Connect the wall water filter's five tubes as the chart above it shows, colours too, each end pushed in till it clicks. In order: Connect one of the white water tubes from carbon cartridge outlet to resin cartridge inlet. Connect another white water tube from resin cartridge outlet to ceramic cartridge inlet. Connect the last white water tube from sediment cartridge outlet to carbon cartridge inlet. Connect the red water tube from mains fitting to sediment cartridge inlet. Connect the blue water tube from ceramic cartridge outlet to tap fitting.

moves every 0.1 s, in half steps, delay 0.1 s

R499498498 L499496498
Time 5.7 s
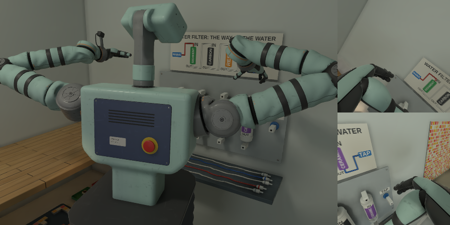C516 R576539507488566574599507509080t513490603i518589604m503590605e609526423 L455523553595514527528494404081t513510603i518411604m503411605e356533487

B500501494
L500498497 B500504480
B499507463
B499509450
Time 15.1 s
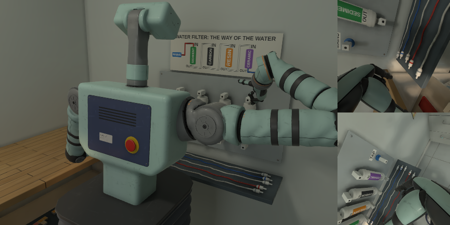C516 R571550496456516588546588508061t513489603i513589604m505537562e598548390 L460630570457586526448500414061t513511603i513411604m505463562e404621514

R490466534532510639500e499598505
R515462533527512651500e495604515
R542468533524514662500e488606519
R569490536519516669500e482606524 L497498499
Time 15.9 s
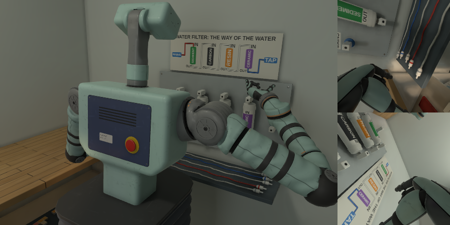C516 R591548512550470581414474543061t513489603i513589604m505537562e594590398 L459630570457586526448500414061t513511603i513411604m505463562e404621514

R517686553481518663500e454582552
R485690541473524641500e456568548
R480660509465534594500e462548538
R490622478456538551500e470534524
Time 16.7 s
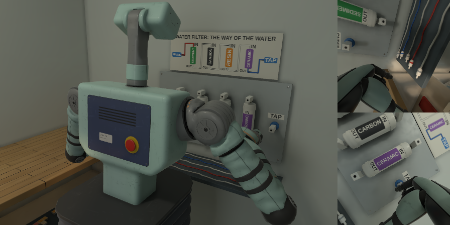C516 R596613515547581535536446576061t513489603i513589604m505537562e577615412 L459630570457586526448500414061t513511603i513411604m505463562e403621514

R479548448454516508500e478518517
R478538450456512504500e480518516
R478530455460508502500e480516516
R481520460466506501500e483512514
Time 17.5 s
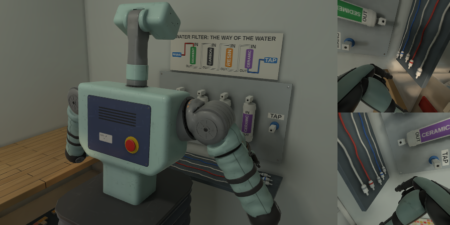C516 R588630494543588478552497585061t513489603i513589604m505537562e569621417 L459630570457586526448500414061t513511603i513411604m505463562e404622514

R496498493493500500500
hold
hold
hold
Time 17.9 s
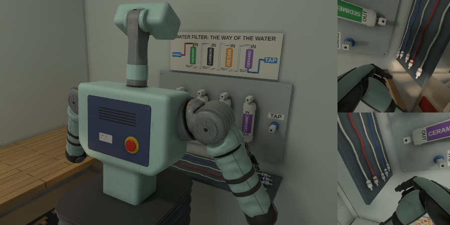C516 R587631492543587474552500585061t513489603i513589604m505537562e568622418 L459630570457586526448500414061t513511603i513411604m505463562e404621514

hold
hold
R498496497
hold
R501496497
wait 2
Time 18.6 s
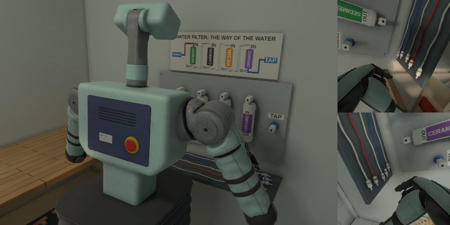C516 R587630492543587474552500585061t513489603i513589604m505537562e568622418 L459630570457586526448500414061t513511603i513411604m505463562e404621514

R504510507t500503501i500496501 L505510509t500496501i500504501
R511524519t500509501i500491501 L511524519t500491501i500509501
R519538533t500511501i500490501 L521538532t500489501i500510501
R525548543t500512500i500488500 L527548542t500487500i500512500
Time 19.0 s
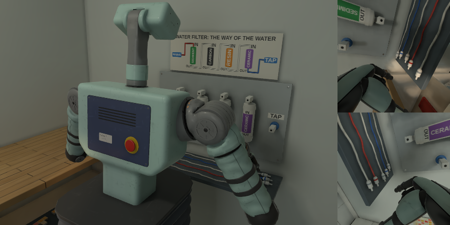C516 R589634495543586473552501585052t513495605i513582605m505537562e571620419 L461635573457586526448500414051t513505604i513418605m505463562e404620516

R527552547t500511500i500487500e530482524 L527552547t500488500i500513500
R526552545t500512500i500487500 L526550545t500488500i500513500
R521548536t500514500i500487500 L523546535501502497500t500487500i500513500
R514542524t500505500i500497500 L516542523i500508500m500500499
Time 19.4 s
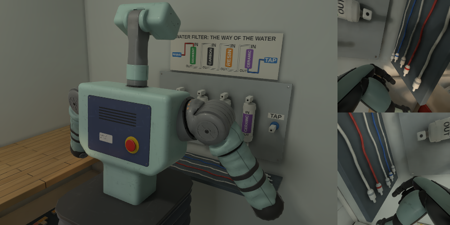C516 R595645505543586473553501585033t513507605i513569605m505537562e575618424 L467645582456586526449499414032t513492604i513431605m505463562e407619521

R508532514t501515498i501487498m500500498 L508534514t500501500i500501500m500500501
R505522509t499500500i500497500m500499500 L505522509t500499500i500502500m500500501
R502510503t500503500m500500501 L504510502t500497499i500505499m500500501
R500502500502500499500t500507499i500493499m500500501 Lt501481496i502519495m500500498
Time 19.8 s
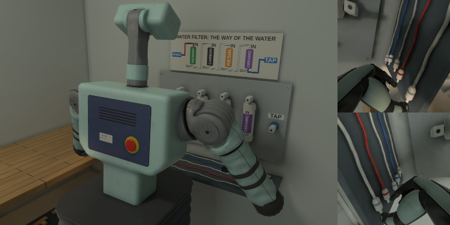C516 R597653509543586473552501585016t513518604i514558605m505536562e576617427 L469653587457586526448500415022t513486605i513438605m505463563e409618523

Rt502520495i502481494m500500498 L499498498t500497500i499500500m500500499
Rt500499500i499502500m500501500 Lt501490498i501508498m500500499
R497498499m500500501 L499498498t499507502i498490503m500500501
R493504500m500500501 L501504495i499494501
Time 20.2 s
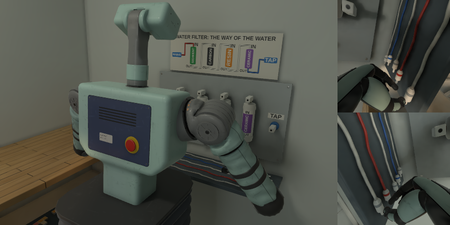C516 R597654509543586474552500585005t514527603i514551603m505537561e576617427 L469654587458587526448500415007t513475603i514447604m505463562e409618523

R487512501501498502500 L505512493e504498502
R488518500 L505518493
R493520500 L503518494
R495516499 L501516495
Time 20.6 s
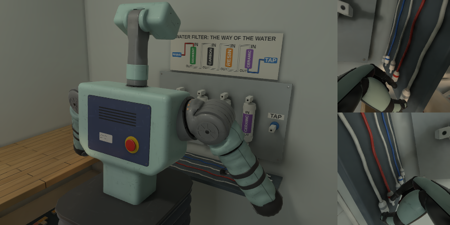C516 R595657509543587474552500586017t513518604i513560605m505537562e574618427 L470657586457587526448500415017t512482605i513440605m505463562e409618523

R497510499 L501510497
L499504498
R499500498
hold
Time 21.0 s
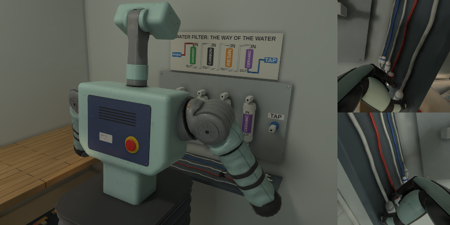C516 R595660509543587474552500586018t512518604i513560605m505537562e574618427 L471660585458587526448500415018t512482605i513440605m505463562e410618523

hold
Rt500505500i500496500 Lt501493500i500504500
hold
Li500504500
Rt501504500i501495500 Lt501494500i500504500
Rt501504500 Lt501494500i500504500
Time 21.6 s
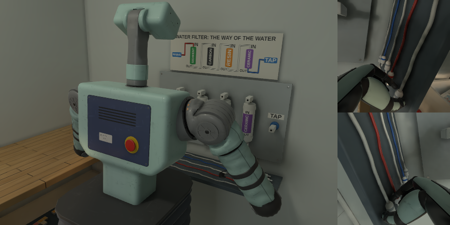C516 R595660509543587474552500586012t512522604i512558605m505536562e574618427 L471660585457587526448500415011t512477605i513443605m505463562e410618523

Ri501495500 Lt501494500i500505500
Rt501503500i501494500 Lt501494499i500505500
Rt500503500 Lt501493499i500505500
Rt500503500i500493499 Lt502488496i502511497m500500499
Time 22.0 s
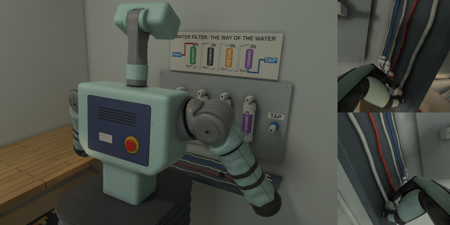C516 R595659510543587475552500586007t513526604i513555606m505536562e574618427 L471659585458587526448500415004t512472605i513446606m505463562e410618523

Rt500503500i501493499 Lt503478491i504521491m500500497
Rt500499500i500497499 Lt504470485i506529484
Rt501511497i502487496m500500499 Lm500500497
Rt503522491i505477490m500500497 Li505530484m500500497
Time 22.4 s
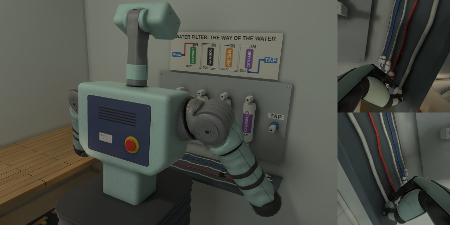C516 R595659510543587475552500586005t512527605i513553606m505536562e574618427 L470659585458587526448501415001t512469604i514447606m505463560e409618523

R499500498500500500500t504529486i506471485 Li505529485
Rm500500497 Lt505471485m500500497
Ri506471485m500500497
hold
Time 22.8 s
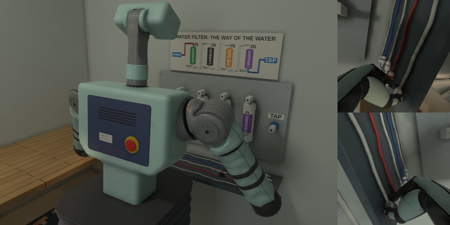C516 R595659510543587475552499586002t513529604i513551605m505537559e574618427 L471659585458587526448500415001t511469604i513448605m505463557e409618523

Rm500500497 Lm500500498
hold
R496492498 L501492497
R495478496m500500498 L499478494t506471485m500499498
R490462494500494500500t503524489i505473487m500500498e507496496 L498462489500504500500t505474488i504527488
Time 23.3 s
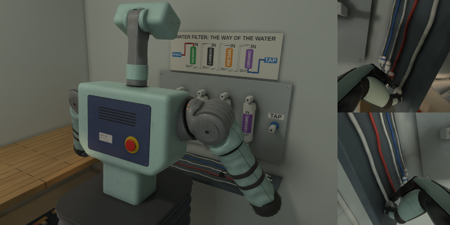C516 R595659509543587475552500586002t513529604i513551605m506537556e574618427 L471659585457587526448500415001t511469604i514448605m506463555e409619523

R480450493498488501500t502517494i504480492m500500498e514492492 L497450483501512497500t505481492i503520492m500499498
R472446491497480499500t501511496i502486495m500501498 L498446476500522496500t504487496i502515495
R462448490496472500500t502515495i503482494 L497448467499528494500t504484494i501518493
R453454490496468500500t502518493i504480492 L498452464499532491500t505481492i500522490
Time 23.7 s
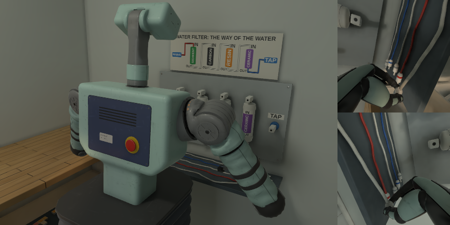C516 R591650508545586478543500590003t513529604i513551605m506537553e576617424 L471650582462587530440501420002t511469604i517447606m506462552e405617523

R447460492497466502500t503522491i505477490 L499456462499534491500t505477490i502524489e442464508
R446466494497466502500t503525489i505475488 L504456459500536493500t505474488i504526487
R449472500497466502500t504527487i506473486 L511452459499536494500t505472486i504528486
R452474505494466501500t504529486i506472485 L520444463498534492500t506470485i504529484
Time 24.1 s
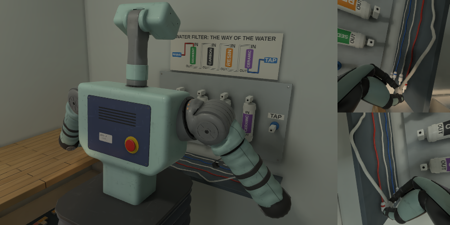C516 R579640507549586489516503599003t513528604i513550605m506538552e579614421 L471639573478589539420506441002t512470604i514448605m506462552e391609524

R456476512494466501500t504528486 L530436464499534491500i505529485
R459480517497466502500 L538430466499536491500
R461482520497466502500 L546424471498536492500
R466482525497466502500 L550420475498534492500
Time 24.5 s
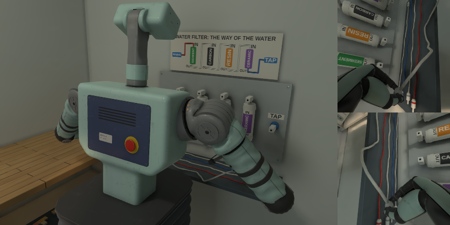C516 R569636511551586499490507599002t513529604i513550605m506538552e583611425 L479625565494590542407511464002t512470605i513448605m506462552e389601531

R469484530497466502500 L552418479499534491500
R472484535497466502500 L556418481499536491500
R474482538498466504500 L559418487498536489500
R475482540498466504500 L559418491498534489500
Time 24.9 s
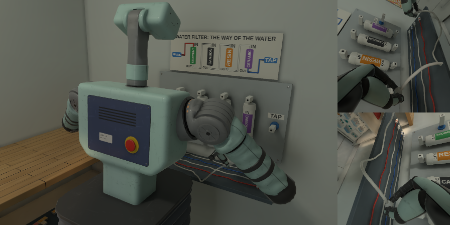C516 R563633517549587508467510594002t513529604i513551605m506538552e585608431 L490610561508590542402515486002t513470605i513448605m506462552e394595540

R476480542497464502500 L562418492499536491500
R478482543497464502500 L563418493499536491500
R478482543497466502500 L563416493498534489500e560466539
R477482544497466502500 L562418496498534489500e564470535
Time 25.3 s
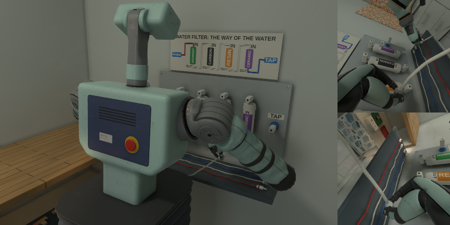C516 R557630527545588518443512582002t513529604i513551605m506538552e588603440 L504593559524590537403521512002t513470605i513448605m506462552e404586550

R479482544497466502500 L562420496499536491500e566470531
R486482547497466502500 L562424503499536491500e570472524
R493484552497466502500 L562434515499534491500
R504488558497472502500 L555450528499528491500
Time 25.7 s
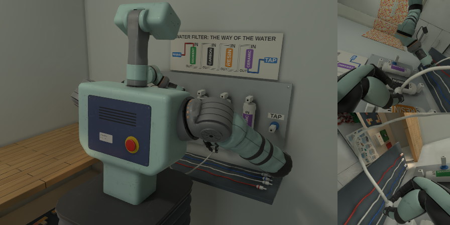C516 R553626540537589527422514561002t513529604i513551605m506538552e589596454 L520574560540588526413528540002t513470605i513448605m506462552e422577558

R515490558498482501500 L549466536500518493500
R519492549 L538478538
R517494537 L525488532
R510494522 L514494520502500499500
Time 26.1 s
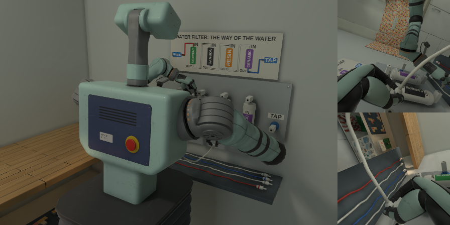C516 R556626551533590529416514552002t513529604i513551605m506538552e587593461 L530568567546586521419531549002t513470605i513448605m506462552e431574560

R504496507
Rt504525488i505474487
Rt503518493i504481492 Lt504473487i505526487
R499496498500498500500t502512496i502487495 Lt503480492i504519492
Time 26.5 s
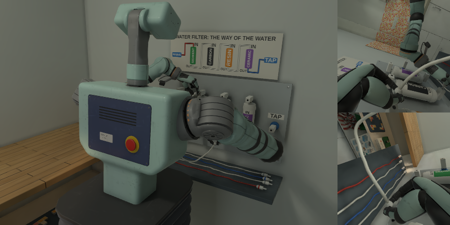C516 R557625554533590529416514552002t513529604i513551605m506538552e586592463 L532568570546586521419531550002t513470605i513448605m506462552e433573560

Ri500486495 Lt502486495i502514495
Rt503512496i497486494
Ri501486495 Li498515494
Lt504486495i501515495
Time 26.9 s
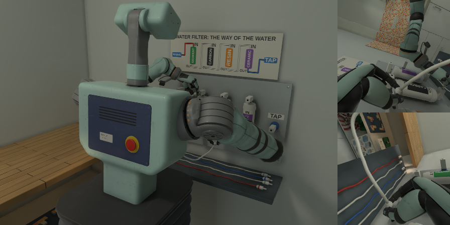C516 R557625555533590530415514551004t513528604i513551605m506538552e586592463 L532568570546586522419531550003t511470605i513448605m506462552e433574560

hold
hold
hold
hold
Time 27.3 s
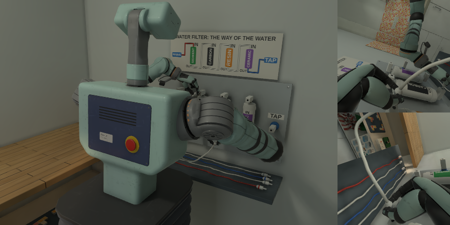C516 R557625554533590530415514551004t514528604i514551606m506538552e586592463 L532568570546586522419531550003t512471605i513448605m506462552e433574560

hold
hold
L501496497
hold
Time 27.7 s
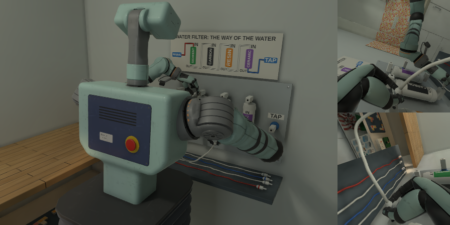C516 R557625554533590530415514551004t514528604i514551606m506538552e586592463 L532568570546586522419531550003t512471605i513448605m506462552e433574560

hold
hold
hold
hold
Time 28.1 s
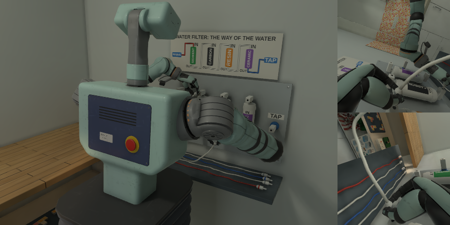C516 R557625554533590530415514551004t514528604i514551606m506538552e586592463 L532568570546586522419531550003t513471605i513448605m506462552e433573560

hold
hold
hold
hold
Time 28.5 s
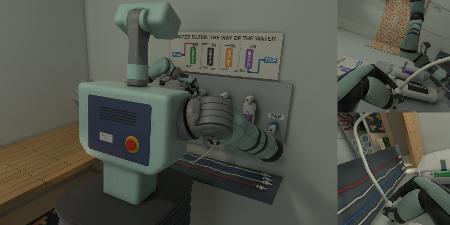C516 R557625554533590530415514551004t514528604i514551606m506538552e586592463 L532568570546586522419531550003t513471605i513448605m506462552e433573560

hold
hold
hold
hold
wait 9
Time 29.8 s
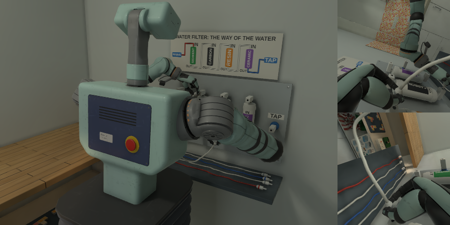C516 R557625554533590530415514551004t514528604i514551606m506538552e586592463 L532568570546586522419531550003t513471605i513448605m506462552e433573560

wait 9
Lt501486495i502515494
hold
hold
hold
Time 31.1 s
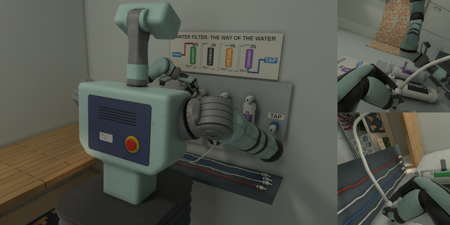C516 R557625554533590530415514551004t514528604i514551606m506538552e586592463 L532568570546586522419531550003t512471605i513448605m506462552e433573560

hold
hold
hold
hold
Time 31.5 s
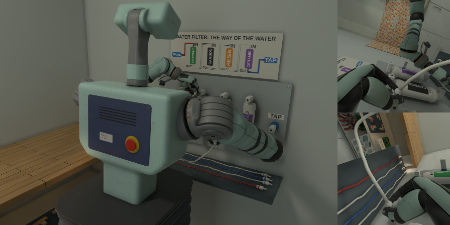C516 R557625554533590530415514551004t514528604i514551606m506538552e586592463 L532568570546586522419531550003t512471605i513449605m506462552e433573560

hold
hold
hold
hold
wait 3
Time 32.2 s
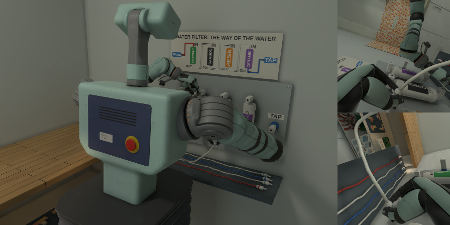C516 R557625554533590530415514551004t514528604i514551606m506538552e586592463 L532568570546586522419531550003t511471605i513449605m506462552e433573560

hold
hold
hold
Lt503485495i502514495
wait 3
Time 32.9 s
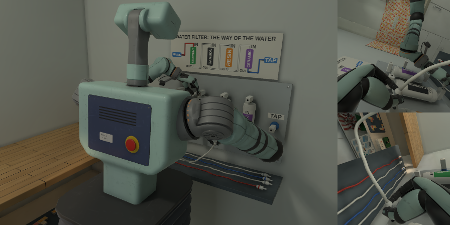C516 R557625554533590530415514551004t514528604i514551606m506538552e586592463 L532568570546586522419531550003t511471605i513449605m506462552e433573560

hold
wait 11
Lt504484495
hold
hold
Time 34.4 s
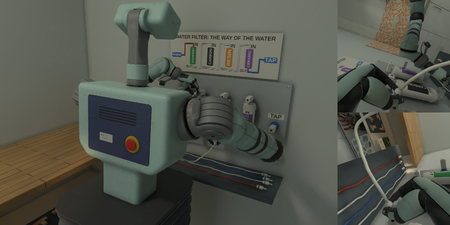C516 R557625554533590530415514551004t514528604i514551606m506538552e586592463 L532568570546586522419531550003t512471605i513449605m506462552e433573560

hold
hold
hold
hold
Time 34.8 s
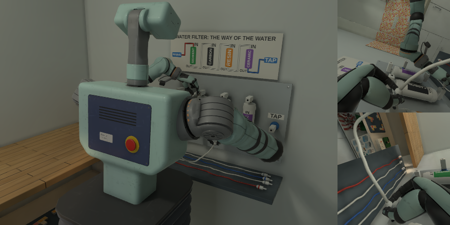C516 R557625554533590530415514551004t514528604i514551606m506538552e586592463 L532568570546586522419531550003t512471605i513449605m506462552e433573560

hold
hold
hold
hold
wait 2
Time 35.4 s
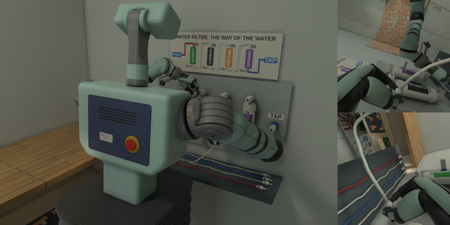C516 R557625554533590530415514551004t514528604i514551606m506538552e586592463 L532568570546586522419531550003t513471605i513449605m506462552e433573560

hold
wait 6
Lt501484495
hold
hold
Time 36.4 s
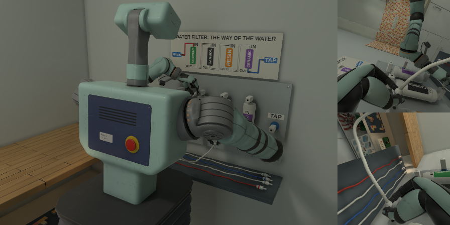C516 R557625554533590530415514551004t514528604i514551606m506538552e586592463 L532568570546586522419531550003t512471605i513449605m506462552e433573560

Rt501514495i501487495
hold
hold
hold
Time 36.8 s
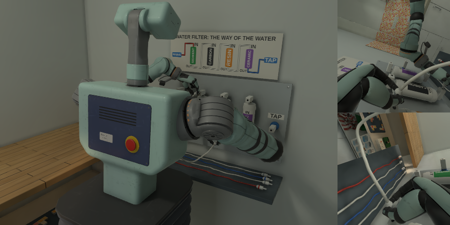C516 R557625554533590530415514551004t514528604i513551605m506538552e586592463 L532568570546586522419531550003t511471605i513449605m506462552e433573560

hold
hold
hold
hold
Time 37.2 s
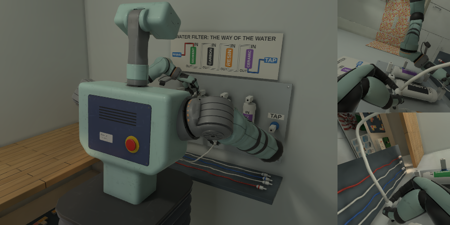C516 R557625554533590530415514551004t514528604i513551605m506538552e586592463 L532568570546586522419531550003t511471605i513449605m506462552e433573560

hold
hold
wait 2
Lt504484494
hold
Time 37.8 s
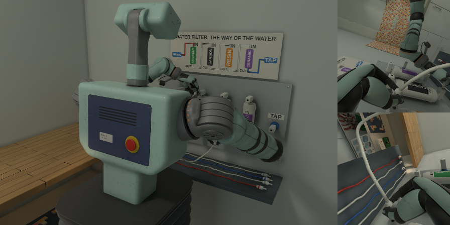C516 R557625554533590530415514551004t514528604i513551605m506538552e586592463 L532568570546586522419531550003t511471605i513449605m506462552e433573560

hold
hold
hold
hold
